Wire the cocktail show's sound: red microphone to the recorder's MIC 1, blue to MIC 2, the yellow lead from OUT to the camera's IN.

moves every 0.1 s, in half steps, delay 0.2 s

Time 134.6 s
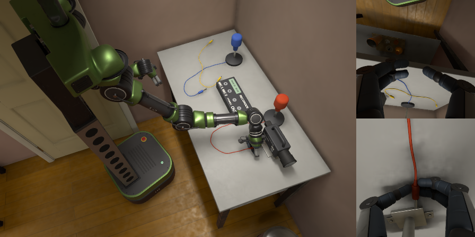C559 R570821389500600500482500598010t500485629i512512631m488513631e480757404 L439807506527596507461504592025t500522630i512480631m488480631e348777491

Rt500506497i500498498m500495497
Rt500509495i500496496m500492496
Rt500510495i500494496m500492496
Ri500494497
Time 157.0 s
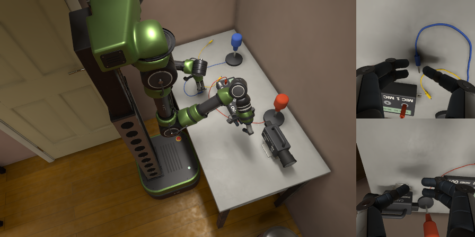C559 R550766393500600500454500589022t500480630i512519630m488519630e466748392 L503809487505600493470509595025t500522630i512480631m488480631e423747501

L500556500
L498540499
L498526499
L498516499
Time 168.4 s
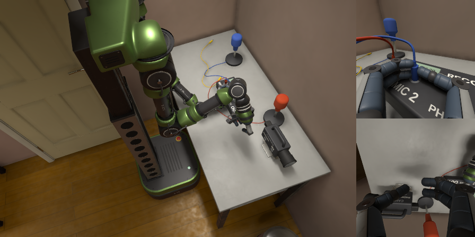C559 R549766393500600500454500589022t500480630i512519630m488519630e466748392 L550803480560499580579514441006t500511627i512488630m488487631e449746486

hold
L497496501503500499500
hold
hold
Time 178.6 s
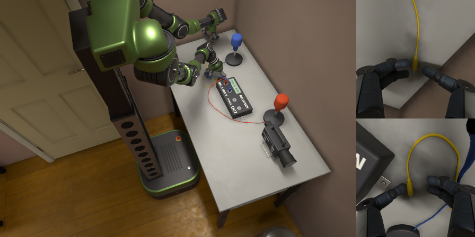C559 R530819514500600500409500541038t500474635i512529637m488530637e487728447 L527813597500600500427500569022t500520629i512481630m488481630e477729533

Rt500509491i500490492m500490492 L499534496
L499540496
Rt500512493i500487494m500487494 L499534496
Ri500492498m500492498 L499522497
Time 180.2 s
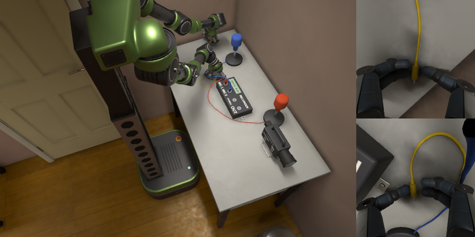C559 R529821513500600500409500541020t500481629i512518630m488518631e487728447 L527821598500600500427500569021t500520629i512481630m488481630e480726536

R499502496 Lt500501501
R501504492 L499500496t500501501
R501508490t500503501i500496500m500496500 L498502493t500497501i500504500m500504500
Rt500505500i500495500m500495500 Lt500495500m500505500
Rt500505500i500495500m500495500 Li500505500
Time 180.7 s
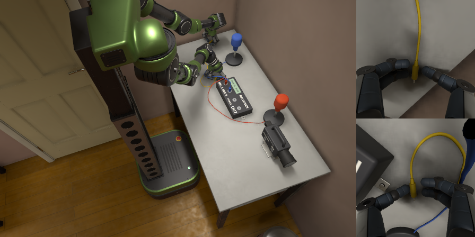C559 R529820513500600500409500541020t500481630i512518631m488518631e487728447 L527821598500600500427500569021t500520629i512481630m488481630e480726536

Rt500505500i500495500m500495500 Lt500495500i500505500m500505500
Rt500504501i500495500m500495500 L499502496t500496500i500504500m500505500
R496506494t500502501i500495500m500495500 Lt500496500i500505500m500505500
Rt500501500i500499499m500499499 Lt500501501i500505500m500499500
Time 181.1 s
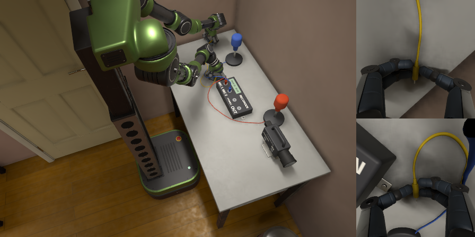C559 R530821513501600500409501541009t500487629i512512631m488512631e487728446 L527821597500600500427499569010t500514629i512487630m488487630e480726536

Rt500504497i500497497m500497497 Lm500499500
Rt500508495i500495496m500494496 Lt500498499i500501499m500503498
Ri500494496m500494496 Lt500493496i500503497m500507497
R497502495i500494497m500494497 L497500497t500490495i500505496m500508496
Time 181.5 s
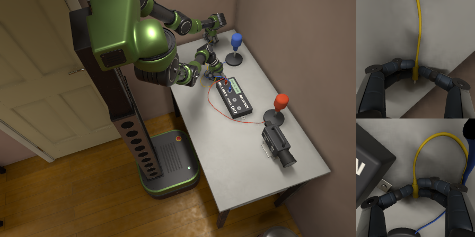C559 R530821513501600500409501541006t500487628i512511630m488511630e487728446 L527821597500600500427500569007t500513629i512490631m488487631e480726536

R497494495 L497492497
R497486495 L497482497t500493496
R497472497 L497470497t500493496i500506497m500508496
R497462497t500504499i500496499m500496499 L497460497
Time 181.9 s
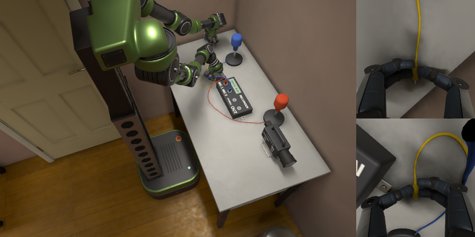C559 R530821512500600500409500541005t500488627i512511630m488511630e487729446 L527821597500600500427500569004t500511628i512490630m488489630e480726535

R497468497 L497466495
Rt500504498i500496498m500496498
Rt500505498i500495498m500495498
hold
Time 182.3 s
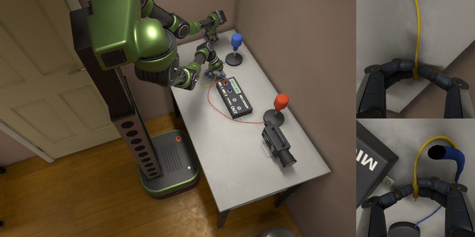C559 R529816512500600500409500541006t500488628i512511630m488511630e485731443 L527815597500600500427500569004t500511628i512490630m488489630e477729533

hold
hold
hold
R508480501
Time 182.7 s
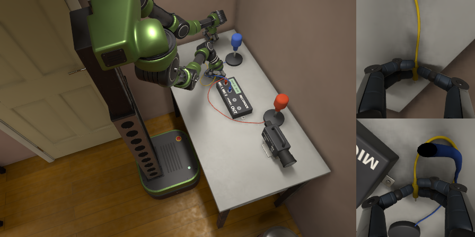C559 R530816513500600500409500541006t500488629i512511631m488510631e485731443 L527815597500600500427500569004t500511628i512490630m488489630e477729533

R518460504503502499500t500506496i500495497
R529436507505502497500
R532424506506502496500 L499494497
R537406503506502496500 L497480495499500496500
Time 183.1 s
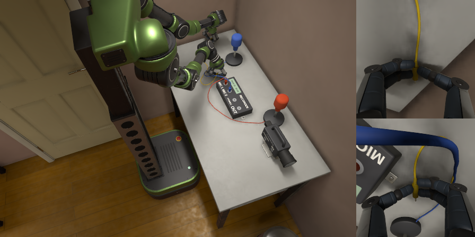C559 R532812513500600501409500541006t500488628i512510631m488510631e486731443 L527815597500600500427500569004t500511628i512490630m488489630e477729533

R539392498506504496500 L492460491499498491500
R540380492508504494500 L488438486497496484500
R537374484508504494500t500506497i500494497m500495497 L483420480495496477500
R535372476508504494500t500507497m500494497 L479404472493498470500
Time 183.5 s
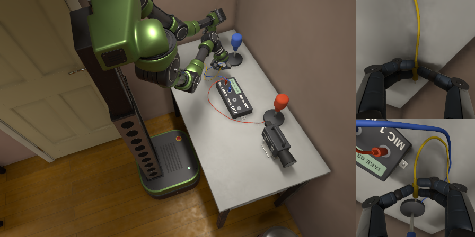C559 R538796514503600504410501543005t500488628i512510630m488510631e487733440 L527812596503600500427502568004t500511628i512490630m488489630e475731531

R533370471506504496500t500508496i500493496m500493496 L474394469490498465500
R529370463506504496500 L471386467491498462500
R526372458506504496500 L469382467492498460500
R519380454508504494500 L468380469492500460500
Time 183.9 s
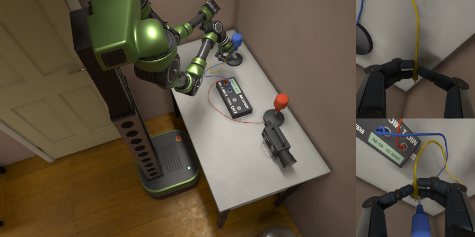C559 R545771510507599509411502545005t500488628i512510630m488510630e489734436 L523793592523597495428520566004t500511628i512490630m488489630e460740523

R514388450508504496500 L468380469492500460500
R508402448506504496500 L467380471493500458500
R505416451503504497500 L467382471493498458500
R503446465 L469384471492500460500
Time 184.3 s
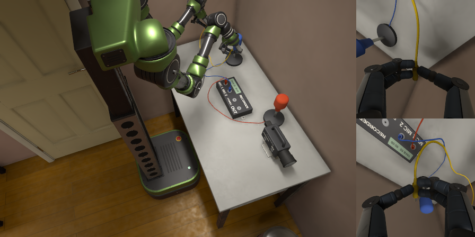C559 R548752502509599514412502548005t500488628i512510630m488510630e490735434 L519773587546589491435540565004t500511628i512490630m488489630e451744518

R500472481501502498500t500507497m500494497 L471388472491500462500
Rt500505497i500495497m500495497 L473400472492500466500
L476416476495500471500
R498500499 L485444482495500482500
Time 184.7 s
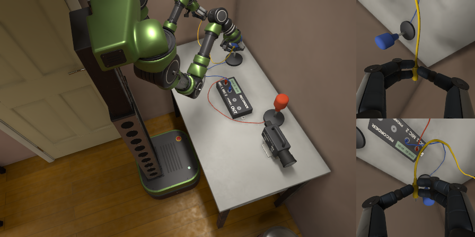C559 R548745498511598514413503549005t500488629i512510630m488510630e491735434 L514754582565575488446556562004t500511628i512490630m488489630e446745516

Rm500495498
hold
L499498497
hold
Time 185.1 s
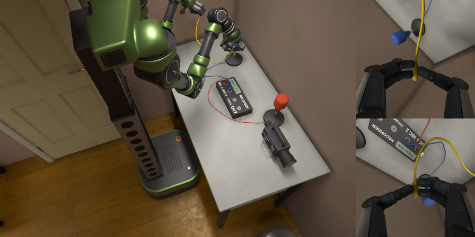C559 R548745498511598514413503549005t500488628i512510630m488510631e491735434 L512747580571570487450562561004t500511628i512490630m488489630e445745516

hold
hold
R500500475 L504500476494498494500
R503502453502502501500 L508504454487494489500
R504502423502504501500 L513508426478490483500
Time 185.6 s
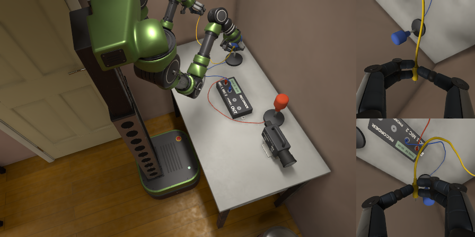C559 R548745498511598514413503549005t500488628i512510630m488510631e491735434 L512747580571570487450562561004t500511628i512490630m488489630e445745516

R505502405500506500500 L517508409473490481500
R505502386499508497500 L518508392467490479500
R505502373499508497500 L520506385461490479500
R505502367499510497500 L519508382458490480500
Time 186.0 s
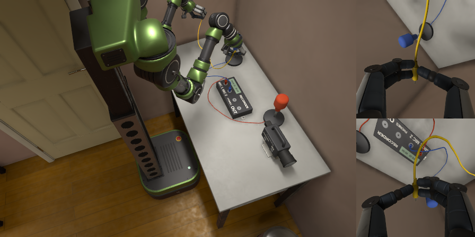C559 R549746486511598514414502551005t500488628i512510630m488510631e489740425 L515748568578561482454574550004t500511628i512490630m488489630e439747506

R506504365498512499500 L520506380456490481500
R508506364496514501500t500507497i500494497m500494497 L520506380455492483500
R508510364496516501500t500508496i500493497 L520504378454494485500
R508512364495518503500t500508495i500493496m500493496 L520504378453498489500
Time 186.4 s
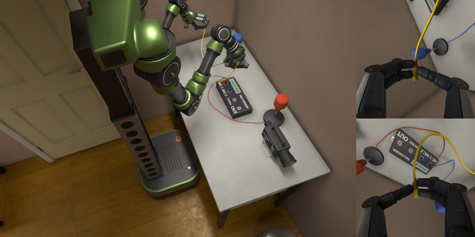C559 R550746467513598514417503555005t500488628i512510630m488510631e485743415 L519749551584548475460586530004t500511628i512490630m488489630e434748498

R509516366495518503500t500508495 L520504380454498492500
R509522366494520504500i500492496 L519504382454500494500
R511528369494522504500 L521506383453500495500
R513534370494524506500t500505497i500495497m500495497 L522506385453500497500
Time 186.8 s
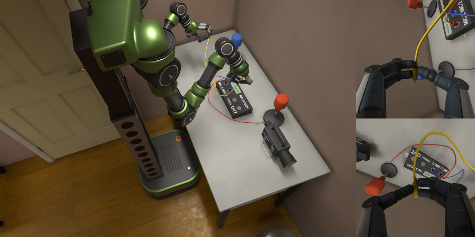C559 R552748444513599510422503563005t500488628i512510630m488510631e480746404 L523750530588534467466594504004t500511628i512490630m488489630e426747489

R515542375494524506500t500506497i500494497m500494497 L522508387452500499500
R518550378496524507500t500507496i500493496 L523512390451500501500
R520558380496524507500t500509495m500493496 L525516390453500504500
R522566385495524509500 L527518391454500506500
